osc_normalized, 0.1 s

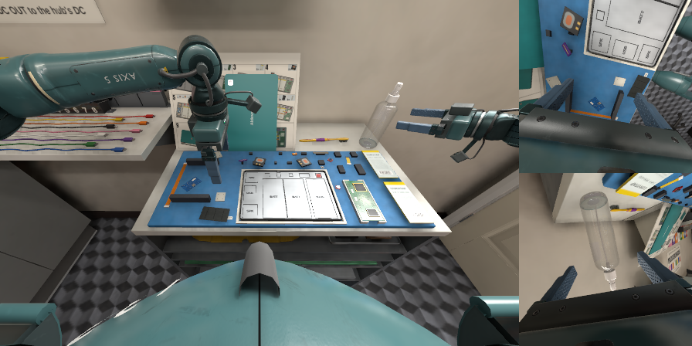R 584 -444 134, 72 64 -26, -66 75 0, 110. L 427 95 107, 1 0 -100, -100 1 -1, 110. Base. Head 0 46. Camera 110 0 389, 70 0 -72, 0 -100 0

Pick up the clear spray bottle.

[0.019, 0.024, -0.018, 0.000, 0.000, 0.000, -1.00, 0.000, 0.000, 0.000, 0.000, 0.000, 0.000, -1.00, 0.000, 0.000, 0.000, 0.000, 0.000]
